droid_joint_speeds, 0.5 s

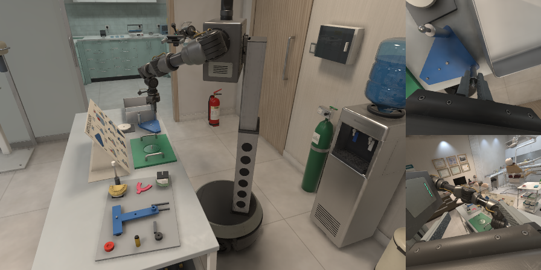R joints 33 60 -10 116 -54 47 -111, 433 -244 514, -2 100 -7, 100 2 -2, 110. L joints 66 -22 -89 25 -73 -19 -48, 527 -79 85, 0 0 -100, -4 -100 0, 16. Torso joints 894. Base. Camera -125 1345 749, 19 -85 -48, -98 -22 0

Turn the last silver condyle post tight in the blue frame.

[0.01, 0.00, 0.00, 0.00, 0.00, 0.00, 0.01, 0.00, 0.17, 0.00, -0.65, 0.25, 0.17, 0.60, -1.53, 1.00, -0.003, 0.000, 0.000, 0.000]
